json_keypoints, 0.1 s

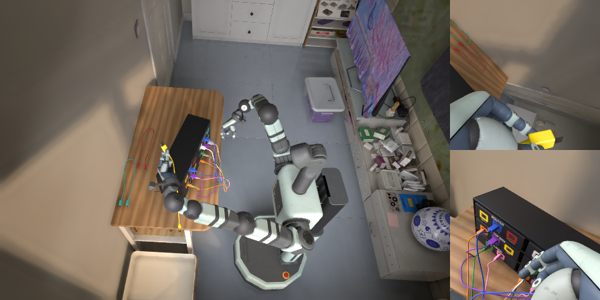R 344 -374 324, -9 51 -85, 97 -17 -20, 21, tips 13 16 104, 13 63 105, 5 37 62, -8 34 55. L 623 -44 700, -9 -86 50, -45 48 75, 4, tips 10 -27 105, 13 -48 107, 5 -38 54, -9 -36 48. Base. Camera 479 579 1658, -7 -55 -83, -100 5 5
{"right": {"points": [354.5, -435.8, 426.5, 323.9, -370.7, 328.3, 363.8, -377.5, 320.0], "thumb": [12.5, 15.9, 104.4], "index": [12.7, 62.8, 105.3], "middle": [5.5, 36.8, 61.9], "ring": [-8.1, 33.9, 55.5]}, "left": {"points": [633.4, 59.3, 639.9, 617.8, -38.5, 708.6, 628.3, -49.8, 690.9], "thumb": [10.0, -26.6, 105.5], "index": [13.1, -47.8, 106.6], "middle": [5.3, -37.8, 54.0], "ring": [-8.7, -36.1, 47.9]}, "base": [0.0, 0.0, 0.000]}

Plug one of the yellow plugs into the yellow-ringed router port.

{"right": {"points": [354.5, -436.0, 426.4, 324.0, -370.8, 328.2, 363.9, -377.7, 319.9], "thumb": [12.6, 16.0, 104.4], "index": [12.5, 63.3, 105.3], "middle": [5.5, 36.9, 61.5], "ring": [-8.0, 33.7, 55.2]}, "left": {"points": [633.6, 59.2, 639.9, 618.7, -39.5, 707.2, 627.7, -49.1, 692.1], "thumb": [13.1, -39.7, 102.2], "index": [14.8, -35.2, 102.5], "middle": [5.2, -37.8, 53.3]}, "base": [0.0, -0.1, 0.000]}
